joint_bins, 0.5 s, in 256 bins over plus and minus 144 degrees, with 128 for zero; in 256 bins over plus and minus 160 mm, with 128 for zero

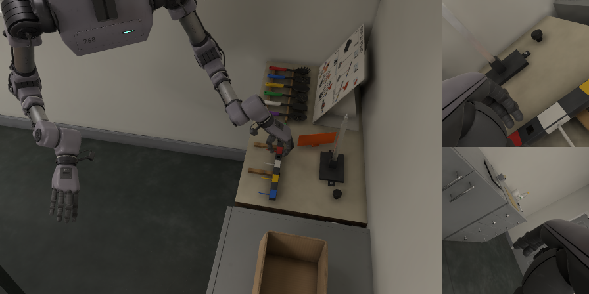R joints -30 15 125 155 42 -162, 368 -283 115, 34 -40 -85, 94 4 35, 96, tips 15 -12 123, 26 105 124, 5 106 125, -16 106 122, -40 102 103. L joints -15 23 96 -12 -63 68, 368 485 48, -1 0 -100, -58 -81 0, 31, tips 15 -24 124, 23 -70 125, 5 -70 125, -11 -40 66, -27 -38 59. Torso joints 577. Base. Camera 1227 -119 1148, -64 27 -72, 40 92 -1

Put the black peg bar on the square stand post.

128 128 128 128 128 128 255 128 128 128 128 128 128 128 128 128 128 128 128 128 128 128 129 127 124 126 131 128 0 130 108 122 127 139 125 128 139 124 128 128 126 128 128 126 128 128 128 128
